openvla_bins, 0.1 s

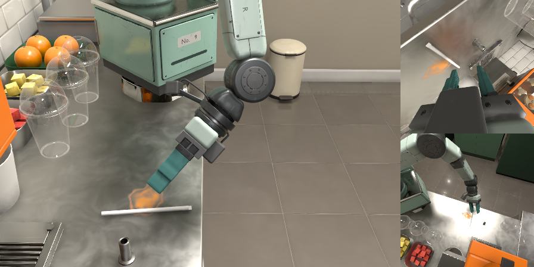R -67 78 688, -66 75 6, -5 3 -100, 43. Camera 534, 0 -83 -56

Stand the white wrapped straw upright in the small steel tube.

129 128 130 138 122 133 117
